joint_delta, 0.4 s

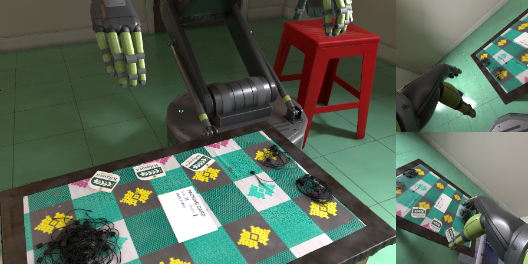R joints -40 66 31 119 57 -54 18, 368 -442 643, 0 0 -100, 100 0 0, 96, tips 15 -12 123, 21 106 124, 4 106 125, -13 107 122, -28 104 102. L joints 19 -6 -51 124 -19 -115 40, 359 -26 673, 0 0 -100, -100 0 0, 96, tips 15 12 123, 21 -106 124, 4 -106 125, -13 -107 122, -28 -104 102. Torso joints 195. Camera 977 -563 901, -77 32 -55, 39 92 0

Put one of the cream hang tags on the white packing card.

R481429491512444562475500 L500501499500499500500500
